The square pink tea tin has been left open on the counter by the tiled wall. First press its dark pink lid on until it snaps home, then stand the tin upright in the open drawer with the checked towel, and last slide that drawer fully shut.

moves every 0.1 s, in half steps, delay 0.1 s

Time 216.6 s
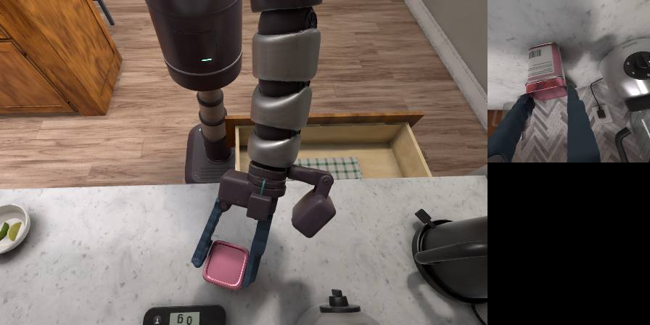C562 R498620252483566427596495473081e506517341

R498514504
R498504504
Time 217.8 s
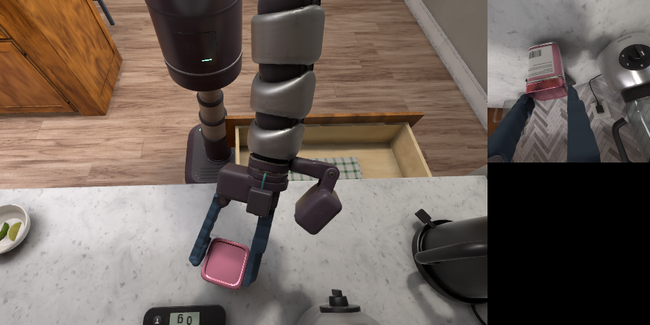C562 R498614252483567427596494473081e505511342

R503494512500498500500
R510494524500496500500
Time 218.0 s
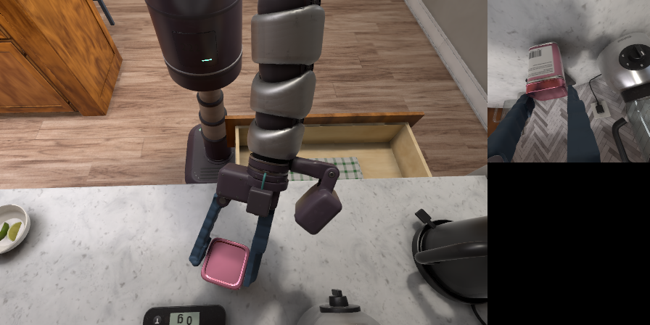C562 R498613252484567427596494473081e505511342

R519496542500494500500
R529498562501490502500e542498556
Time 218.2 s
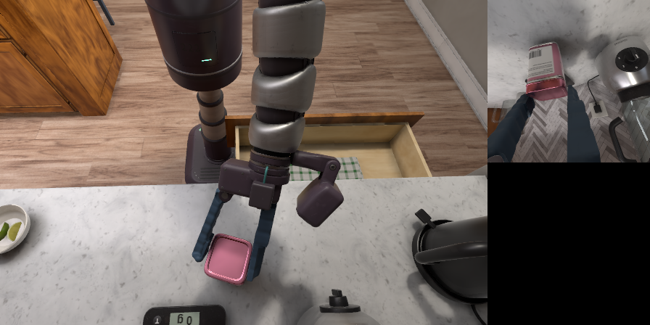C562 R500613255485566427597494475081e507511344

R537500583501488502500
R543498593501486502500
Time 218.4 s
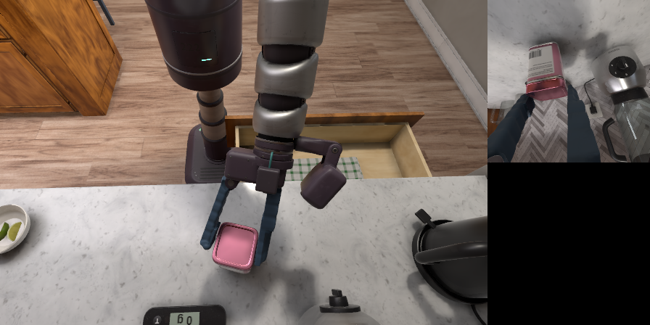C562 R504613262489566426598494480081e512511350

R543498596502488503500
R544500602502488503500
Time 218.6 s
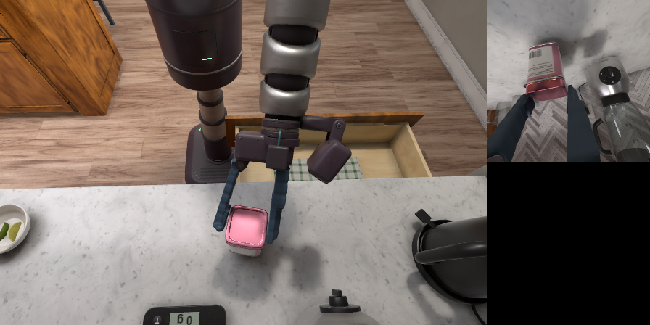C562 R510613272493566425599494486081e519511361

R544498605502488503500
R544496602502488503500e536484562
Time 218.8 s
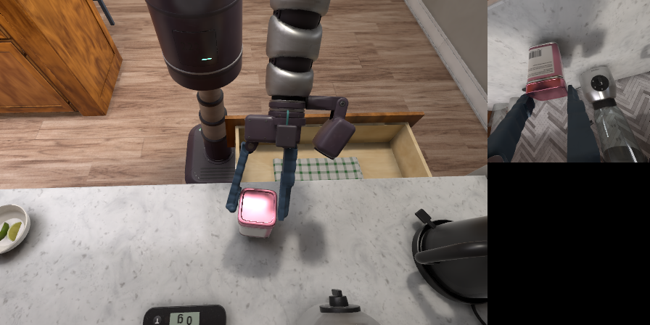C562 R516614283498566425599494492081e523510368

R550496596501486502500
R553500597501486502500
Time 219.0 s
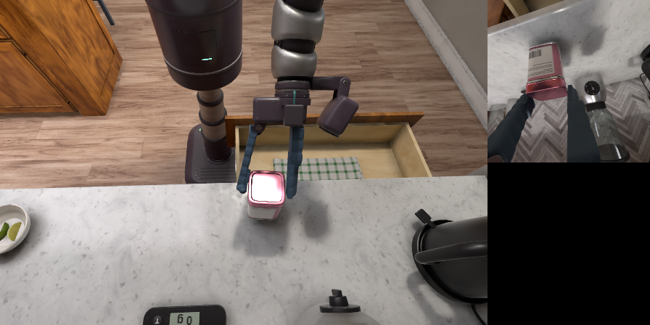C562 R521613293501566425600495497081e527507374

R560500590502486503500
R567500586502484503500
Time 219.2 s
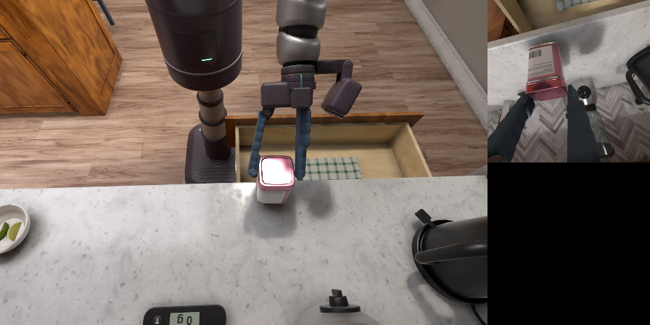C562 R528613303505566425600495503081e530507381

R575500580501484502500
R580502575500484500500
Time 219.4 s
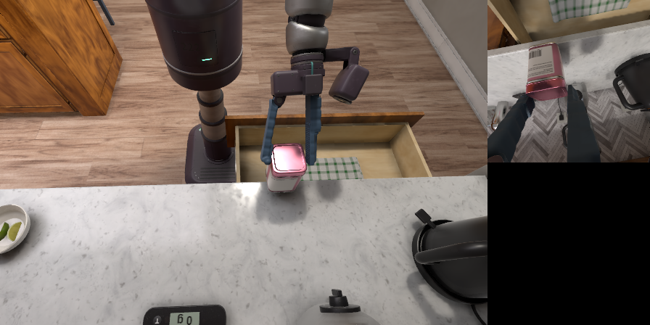C562 R536614312509567426600496509081e535507390

R576512570500482500500
R574524570503480501500
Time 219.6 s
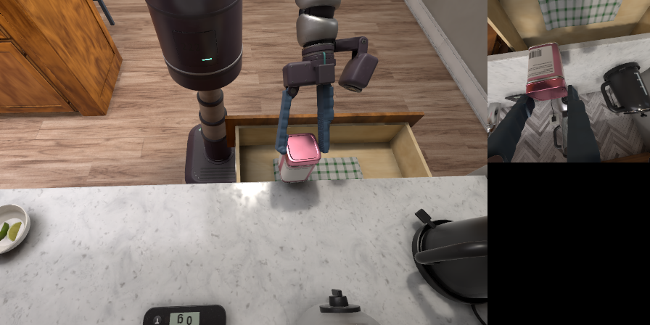C562 R545614319514566426599495514081e540508398

R566542569503480501500
R558554568501478502500
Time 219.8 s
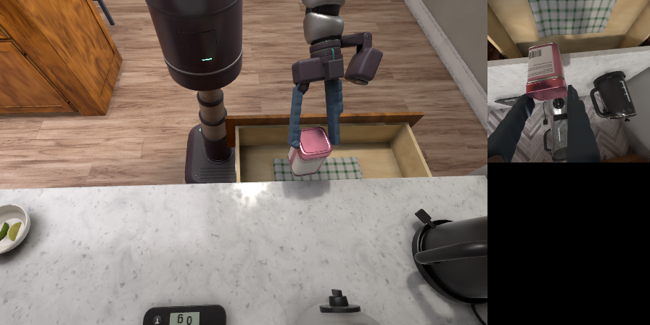C562 R553618326519566428598496521081e544510405

R551564567501478502500
R544570567503478501500
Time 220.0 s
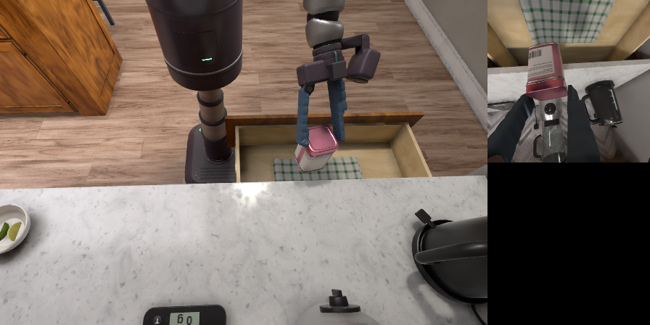C562 R559625333524566429596496529081e548516409

R541576562503478501500
R534578554503482501500
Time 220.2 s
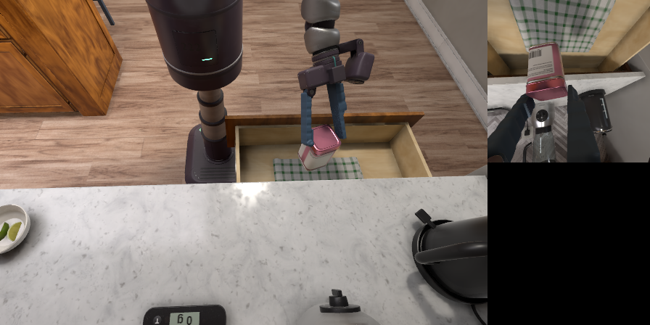C562 R564633340530566431593496536081e551524412

R528584541503486501500
R522588531503488501500e516582483
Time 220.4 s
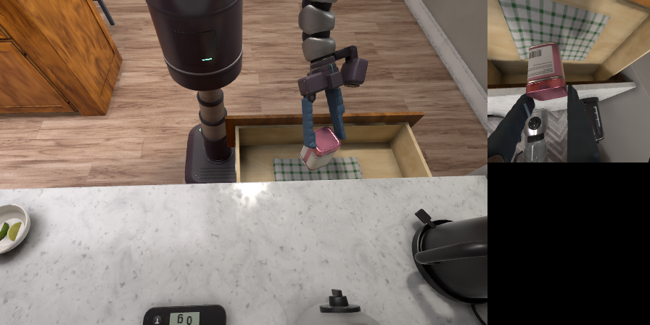C562 R568642345534566433591496542081e553533414

R514586519503490501500e510582470
R507582515
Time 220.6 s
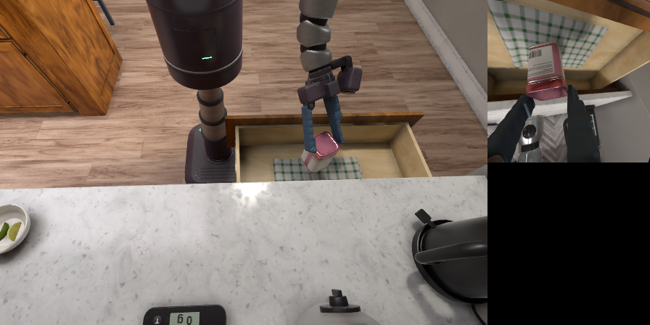C562 R570652347536566434589496545081e555542414

R509574504501496502500e502570473
R508558505e501556471
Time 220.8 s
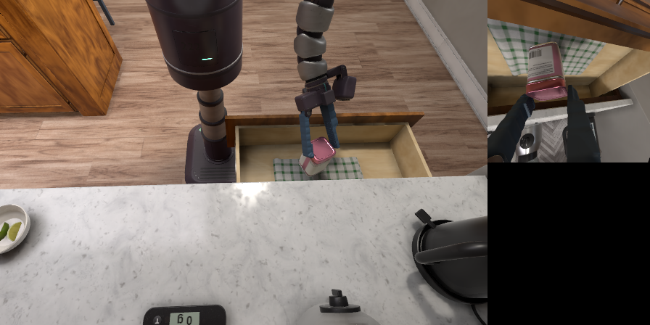C562 R572661348537566435589496546081e556551412

R499538506e499536475
R499522503500498500500e498524489
